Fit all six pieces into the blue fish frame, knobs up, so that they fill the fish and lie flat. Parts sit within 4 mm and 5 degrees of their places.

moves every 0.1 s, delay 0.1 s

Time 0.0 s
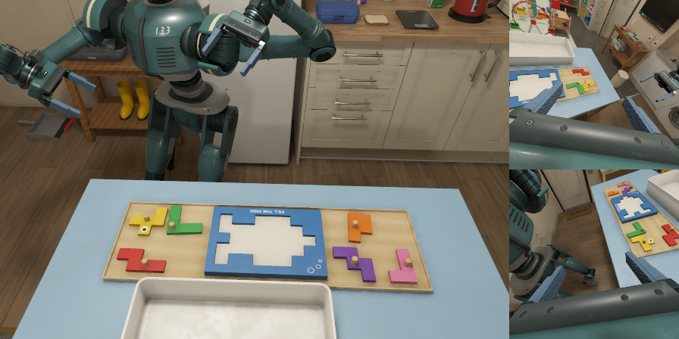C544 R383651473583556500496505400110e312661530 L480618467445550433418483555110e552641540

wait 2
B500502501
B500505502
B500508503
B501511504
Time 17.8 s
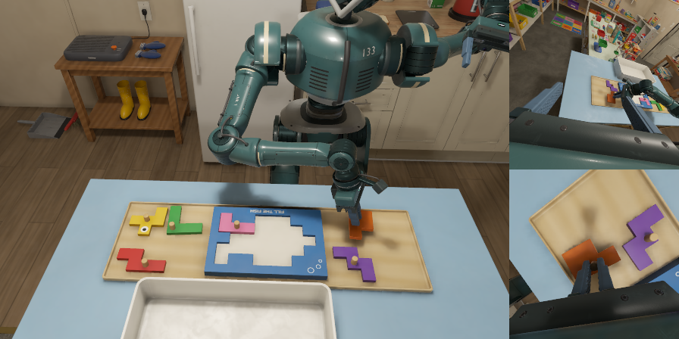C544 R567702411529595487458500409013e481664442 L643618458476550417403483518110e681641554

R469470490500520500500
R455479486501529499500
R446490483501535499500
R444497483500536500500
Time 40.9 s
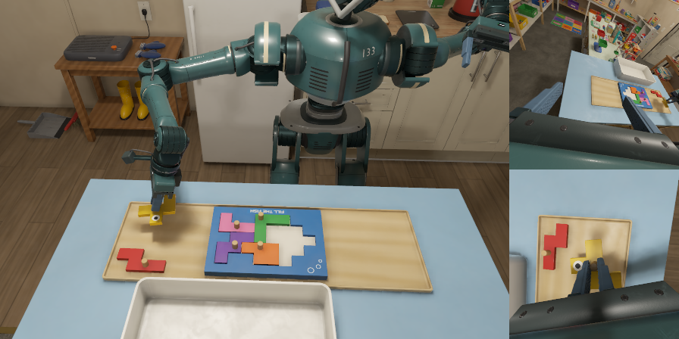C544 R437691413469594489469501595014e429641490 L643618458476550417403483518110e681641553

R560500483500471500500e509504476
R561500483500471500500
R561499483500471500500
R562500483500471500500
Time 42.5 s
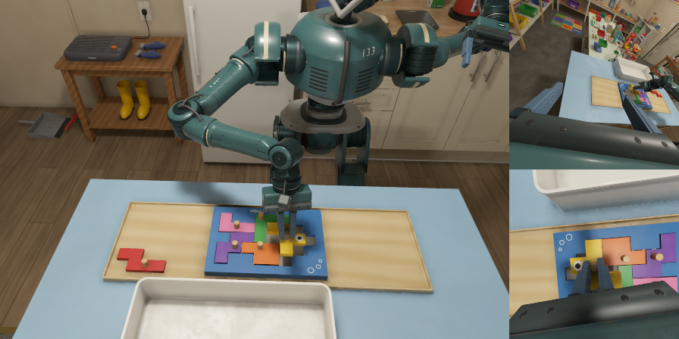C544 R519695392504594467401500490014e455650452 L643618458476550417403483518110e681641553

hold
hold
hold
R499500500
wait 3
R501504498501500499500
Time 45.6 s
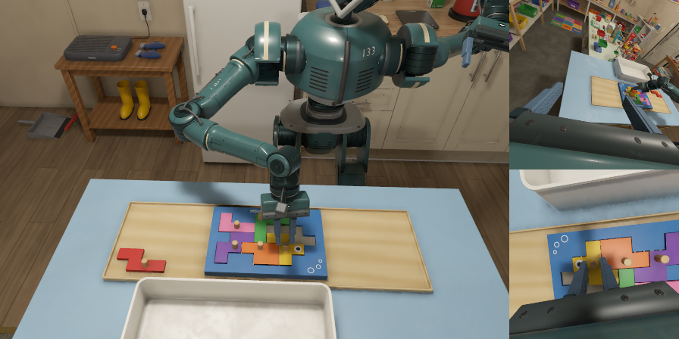C544 R516698390503595468400501494023e455652453 L643618458476550417403483518110e681641553

R439492493500527500500
R432498493500531500500
R431500493500532500500
R432500493500531500500
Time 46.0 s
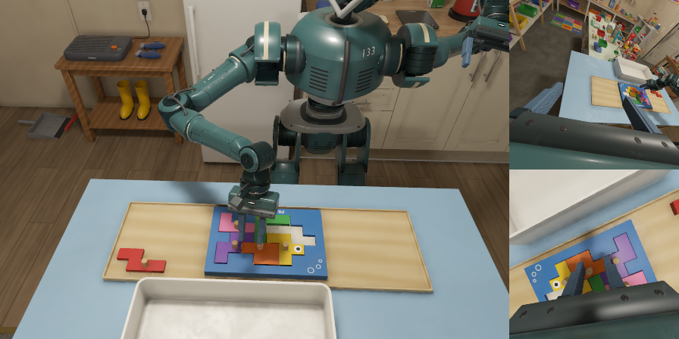C544 R496693388493595468403501524035e447649459 L643618458476550417403483518110e681641553

R431500494500531500500
R432501494500531501500
R432503494500531501500e496493503
R436505494500529501500e499495500
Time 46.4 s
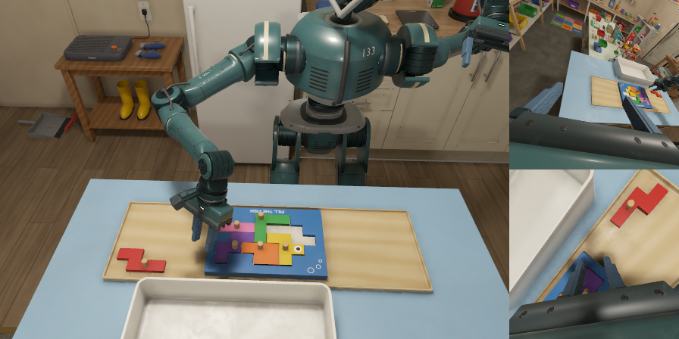C544 R464694385478595476428501569035e443648465 L643618458476550417403483518110e681641553

R442507496500527501500
R458509497500520500500
R474508498499512500500
R489504498499505501500
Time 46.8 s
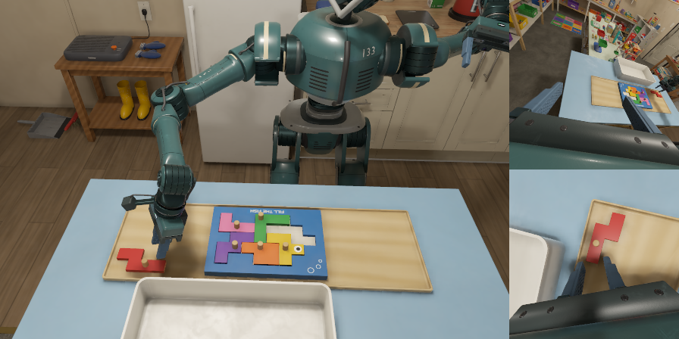C544 R440697383470595487460500592035e443647464 L643618458476550417403483518110e681641553

R497501499
hold
hold
hold
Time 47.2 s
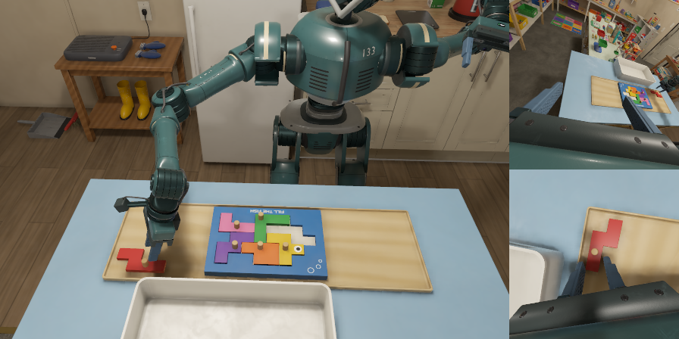C544 R437698383469594488464500593035e443647463 L643618458476550417403483518110e681641553

R494508500
R488515499500501500500
R486519497
R489519496
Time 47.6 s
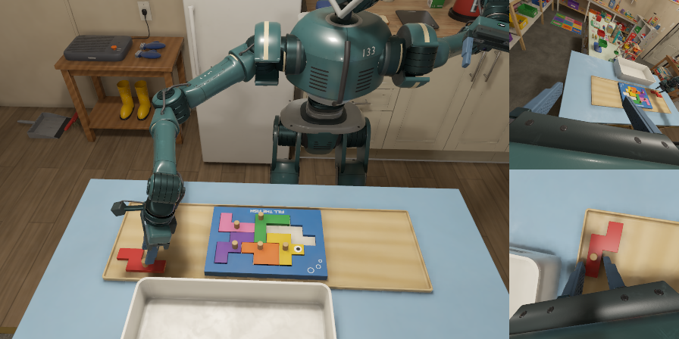C544 R434701383469594488465500594035e444648463 L643618458476550417403483518110e681641553

R493515497
R497510499
R499505500
hold
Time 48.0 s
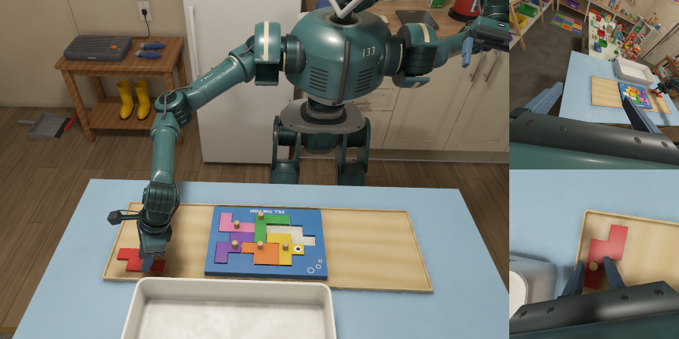C544 R431708382469594488465500594035e445650462 L643618458476550417403483518110e681641553

hold
R500500500500500500466
hold
hold
hold
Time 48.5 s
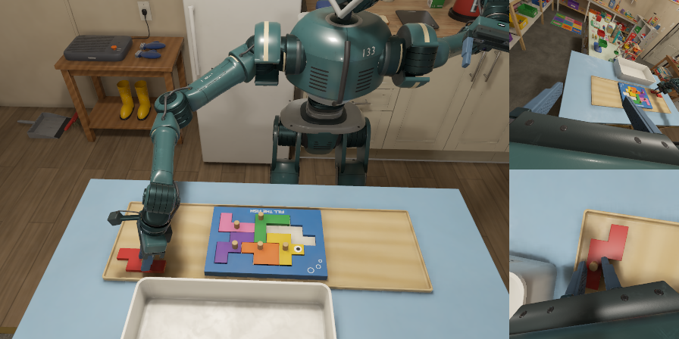C544 R431708382469594488465500594023e445650463 L643618458476550417403483518110e681641553

hold
hold
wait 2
R500490500
R501479500500499500500
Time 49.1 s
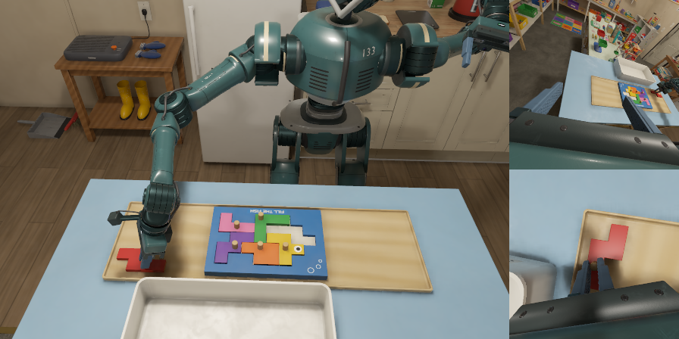C544 R431708382469594488465500594014e445650462 L643618458476550417403483518110e681641553

R506469501500494500500
R513467503501487500500
R522471505501477501500
R530481507500469501500
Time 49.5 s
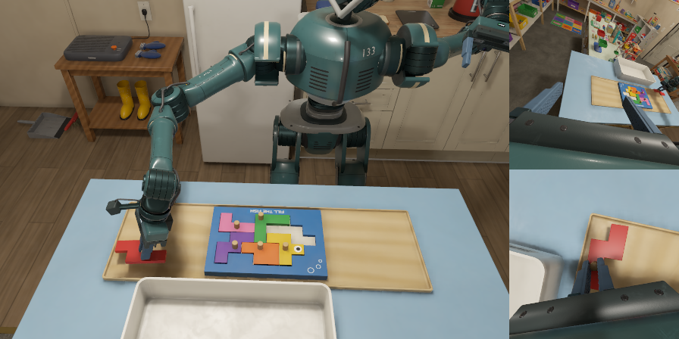C544 R433697382470594486456500590014e443646464 L643618458476550417403483518110e681641553

R535489508500465500500
R536495508501464500500
R537499508501464500500
R537500509500464500500
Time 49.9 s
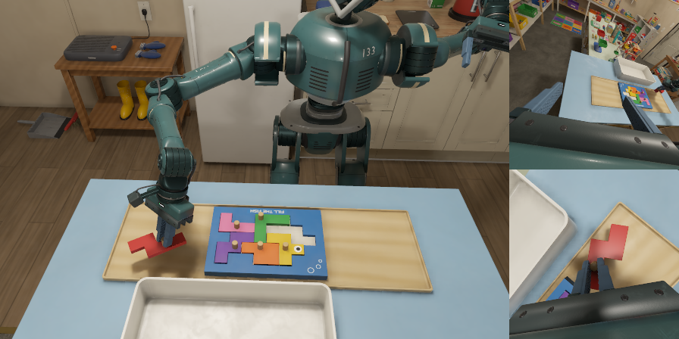C544 R447691385480594473419499559014e438645471 L643618458476550417403483518110e681641553

R537500509500464500500
R536500509500464500500
R537501509501464500500
R537501510501463500500
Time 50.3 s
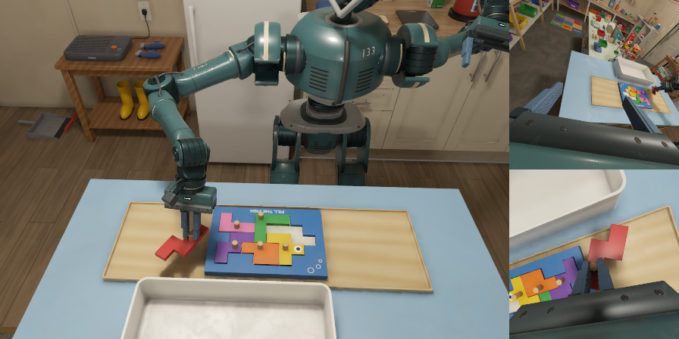C544 R463690389496594467400499509014e435645476 L643618458476550417403483518110e681641553

R537500511500464500500
R537500511500463500500e501497497
R536500511500463500500e503499494
R536499512500464501500e505502491
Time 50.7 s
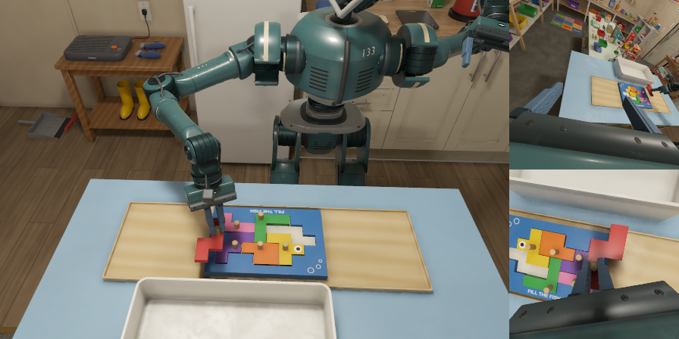C544 R477691393512594469407500463014e435645475 L643618458476550417403483518110e681641553

R536501513500464501500e506504490
R536500512500464500500
R535500512500464500500
R535500513500463501500
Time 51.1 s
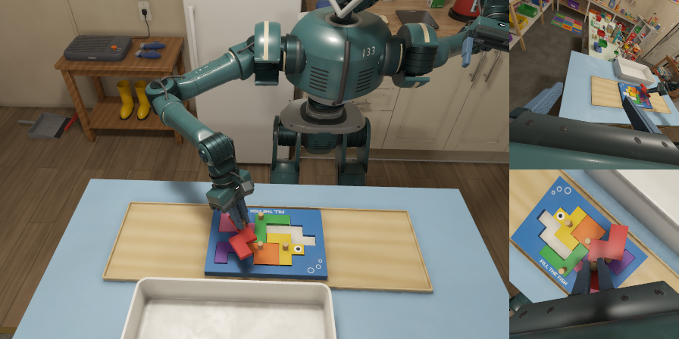C544 R492691398526594480439500420014e438646471 L643618458476550417403483518110e681641553

R534501513500463501500
R534502513500464500500
R532503512500466500500
R529505511500469501500
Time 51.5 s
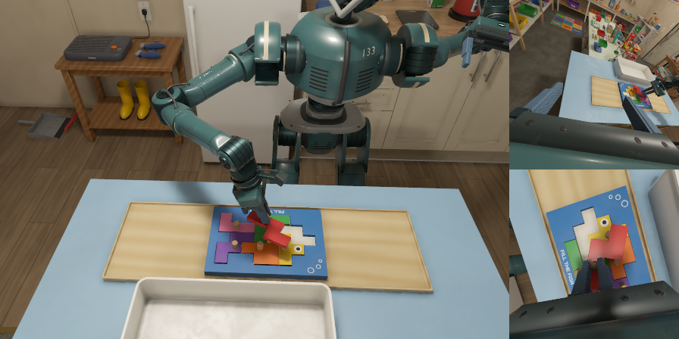C544 R509691404533594499496500400014e444648463 L643618458476550417403483518110e681641553

R521508508500477501500
R514510505500484500500
R506507503
R501502501500498500500
